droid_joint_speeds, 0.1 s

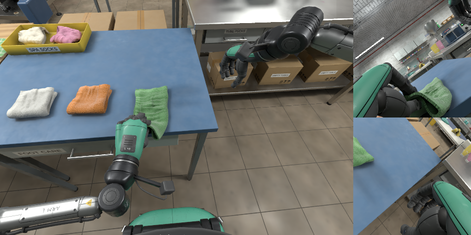R joints 80 69 -74 118 65 -60 33, 512 -207 921, 0 0 -100, 94 35 0, 32, tips 15 23 124, 21 70 125, 4 70 125, -13 70 121, -28 72 109. L joints 36 51 -86 134 -56 -75 94, 404 59 855, 74 -12 -67, -66 10 -75, 0, tips 16 -35 125, 21 -51 126, 7 -50 125, -13 -47 122, -27 -48 110. Torso joints 226. Base. Head -5 47. Camera 140 -6 1265, 57 -5 -82, -8 -100 1

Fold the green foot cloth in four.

[0.00, 0.00, 0.00, 0.00, 0.00, 0.00, 0.00, 0.67, 0.000, 0.000, 0.000, 0.000, 0.000, 0.000, 0.000, 0.000, 0.000, 0.000, 0.000, 0.000, 0.000, 0.000, 0.000, 0.26, 0.04, 0.37, 0.25, 1.14, 0.02, -0.50, 1.00, 0.000, 0.000, 0.000, 0.000, 0.000, 0.000, 0.000, 0.000, 0.000, 0.000, 0.000, 0.000, 0.000, 0.000, 0.000, 0.000, 0.000, 0.000, 0.00, 0.00, 0.00]
